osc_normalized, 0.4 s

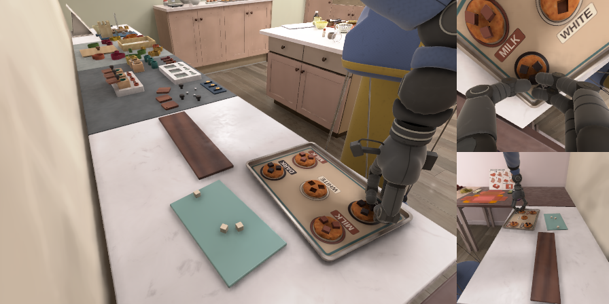R 694 131 801, 0 0 -100, -95 -32 0, 3, tips 0 -15 159, 15 14 160, -15 9 159. Camera 1164 145 1219, -60 -55 -58, -66 75 -5

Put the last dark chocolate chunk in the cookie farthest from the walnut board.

[0.000, 0.000, 0.000, 0.000, 0.000, 0.000, 0.87, 0.000, -0.041, 0.011, 0.000, 0.051, 0.017, 0.000, 0.019, 0.001]
